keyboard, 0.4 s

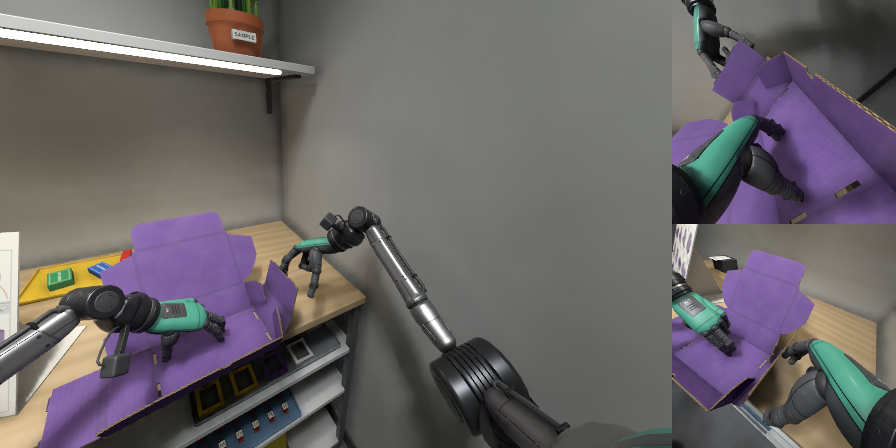R -71 382 489, -30 89 -35, -77 -1 64, 84, tips 15 -2 125, 24 99 125, 6 96 125, -10 40 66, -22 39 59. L -272 475 378, -11 98 19, -82 2 -57, 85, tips 12 3 125, 22 -99 126, 6 -95 126, -10 -40 63, -21 -39 56. Base. Head -26 17. Camera 491, 3 41 91, 100 -6 0

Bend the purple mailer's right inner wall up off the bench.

R> a25 r12 s21 i7 q14 l4 x1 index 0 -1 -1 L> x17 thumb 1 13 -2 index 0 -8 -1 middle 0 -4 -1 ring 0 0 -3 little -1 -1 -2
